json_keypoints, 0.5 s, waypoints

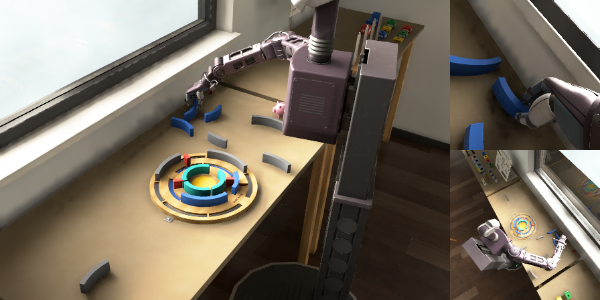R 542 -373 836, 0 0 -100, 99 11 0, 11, tips 13 26 104, 20 49 106, 5 50 105, -8 34 54, -16 30 50. Base. Camera -62 1299 1847, 22 -79 -56, -96 -29 3
{"arm": {"points": [542.4, -372.5, 955.6, 527.1, -374.4, 835.6, 557.5, -370.9, 835.6], "thumb": [12.7, 26.2, 104.4], "index": [19.9, 49.0, 105.7], "middle": [5.3, 49.8, 105.2], "ring": [-7.8, 34.0, 54.3], "little": [-16.2, 29.6, 50.3]}, "base": [0.0, 0.0, 0.000]}

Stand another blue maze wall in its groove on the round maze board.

{"arm": {"points": [540.2, -369.5, 995.1, 530.2, -370.9, 875.1, 550.1, -368.4, 875.1], "thumb": [12.9, 33.8, 102.7], "index": [19.1, 44.7, 104.4], "middle": [5.0, 47.5, 104.0], "ring": [-7.9, 34.1, 54.8], "little": [-15.8, 29.6, 50.4]}}
